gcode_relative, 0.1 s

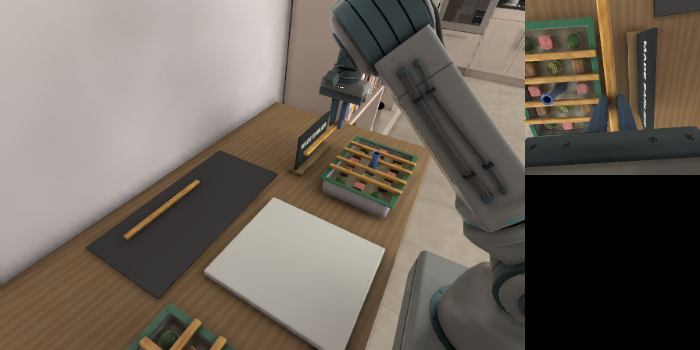R 451 -358 153, 0 0 -100, 100 -7 0, 12. Base. Camera 278 387 537, 37 -70 -62, -87 -49 4

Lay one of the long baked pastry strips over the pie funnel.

G91 G1 X-19.6 Y-12.2 Z-4.6 A0.0 B0.0 C0.0 S9.8
